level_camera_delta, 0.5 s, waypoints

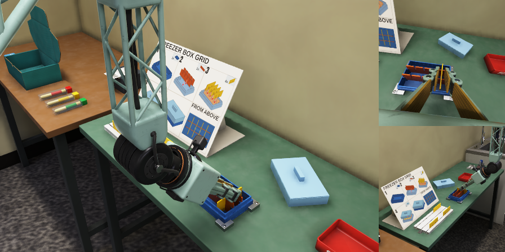R 101 625 661, 56 70 45, 64 -1 -77, 18. Base. Camera 688, 0 54 84, 100 0 0

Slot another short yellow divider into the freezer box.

R498474503500498500501 B500500500
